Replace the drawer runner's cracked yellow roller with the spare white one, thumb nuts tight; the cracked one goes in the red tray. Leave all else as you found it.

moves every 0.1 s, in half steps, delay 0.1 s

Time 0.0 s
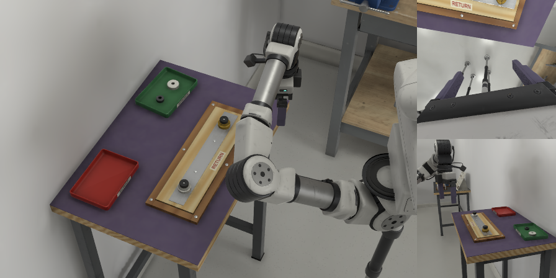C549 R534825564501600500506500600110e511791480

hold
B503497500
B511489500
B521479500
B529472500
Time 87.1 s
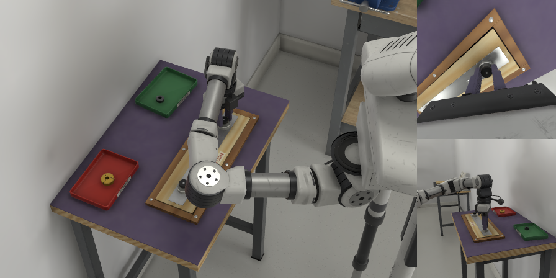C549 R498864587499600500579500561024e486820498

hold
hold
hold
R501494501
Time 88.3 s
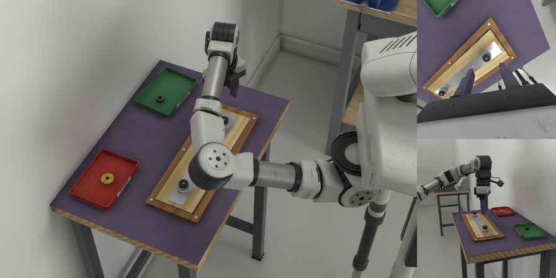C549 R498839587499600500580500560070e490802499

R500466500499500499540
R500482500
hold
hold
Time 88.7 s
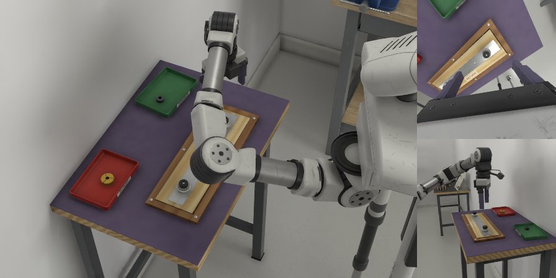C549 R498834587500600500580500560110e491800500

hold
R500500500
hold
hold
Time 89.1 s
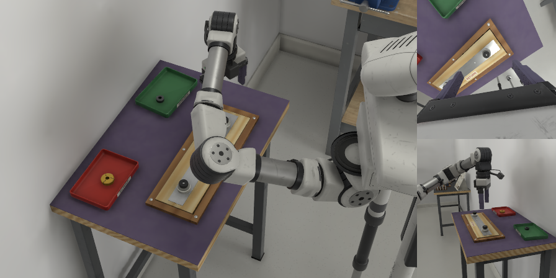C549 R498834587500600500580500560110e491800500

hold
hold
hold
hold
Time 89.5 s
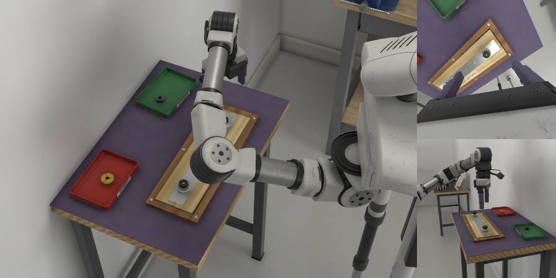C549 R498834587500600500580500560110e491800500

done
